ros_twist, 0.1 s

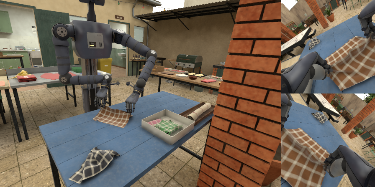R 299 -24 73, 4 -2 -100, 66 -75 4, 0, tips 16 36 124, 22 48 125, 4 45 124, -12 47 122, -27 86 110. L 462 103 74, -7 -9 -99, -46 89 -5, 0, tips 13 -50 121, 21 -46 124, 1 -50 126, -13 -47 122, -27 -49 109. Base. Camera 1278 -371 529, -77 55 -32, 56 82 4

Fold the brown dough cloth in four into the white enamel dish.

right_twist: {linear: {x: 0.029, y: -0.014, z: 0.099}, angular: {x: -0.03, y: -0.04, z: 0.19}}
right_gripper: {position: 0.000}
right_thumb: {thumb_x: 0.000, thumb_y: 0.000, thumb_z: 0.000}
right_index: {index_x: 0.000, index_y: 0.000, index_z: 0.000}
right_middle: {middle_x: 0.000, middle_y: 0.000, middle_z: 0.000}
right_ring: {ring_x: 0.000, ring_y: 0.000, ring_z: 0.000}
right_little: {little_x: 0.000, little_y: 0.000, little_z: 0.000}
left_twist: {linear: {x: 0.005, y: 0.017, z: 0.098}, angular: {x: -0.04, y: -0.04, z: 0.19}}
left_gripper: {position: 0.000}
left_thumb: {thumb_x: 0.000, thumb_y: 0.000, thumb_z: 0.000}
left_index: {index_x: 0.000, index_y: 0.000, index_z: 0.000}
left_middle: {middle_x: 0.000, middle_y: 0.000, middle_z: 0.000}
left_ring: {ring_x: 0.000, ring_y: 0.000, ring_z: 0.000}
left_little: {little_x: 0.000, little_y: 0.000, little_z: 0.000}
cmd_vel: {linear: {x: 0.000, y: 0.000}, angular: {z: 0.00}}
